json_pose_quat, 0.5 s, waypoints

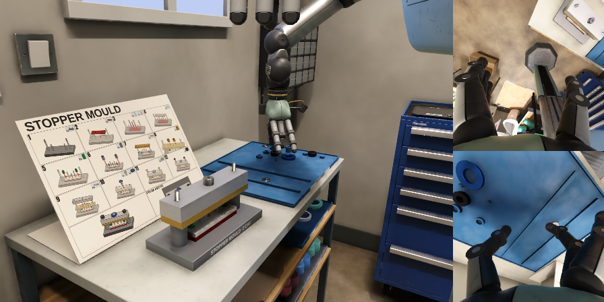R 361 -426 98, -1 1 -100, -32 95 2, 59, tips 0 -40 145, 23 102 129, 0 37 146, -23 102 130. L 373 239 446, 0 0 -100, 0 -100 0, 126, tips 0 76 145, 23 -74 147, 0 -74 147, -23 -74 147. Base. Camera 355 640 418, 15 -94 -31, -99 -15 1
{"right": {"position": [0.361, -0.426, 0.098], "rotation": [0.006, 0.165, -0.986, -0.008], "gripper": 0.059, "thumb": [0.000, -0.040, 0.145], "index": [0.023, 0.102, 0.129], "middle": [0.000, 0.037, 0.146], "ring": [-0.023, 0.102, 0.130]}, "left": {"position": [0.373, 0.239, 0.446], "rotation": [0.000, 1.000, 0.000, -0.001], "gripper": 0.126, "thumb": [0.000, 0.076, 0.145], "index": [0.023, -0.074, 0.147], "middle": [0.000, -0.074, 0.147], "ring": [-0.023, -0.074, 0.147]}, "base": [0.000, 0.000, 0.000]}

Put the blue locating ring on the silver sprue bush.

{"right": {"position": [0.315, -0.556, 0.059], "rotation": [-0.001, 0.036, -0.999, -0.008], "gripper": 0.060, "index": [0.023, 0.103, 0.129], "middle": [0.000, 0.038, 0.146], "ring": [-0.023, 0.102, 0.129]}, "left": {"position": [0.372, 0.239, 0.446]}}
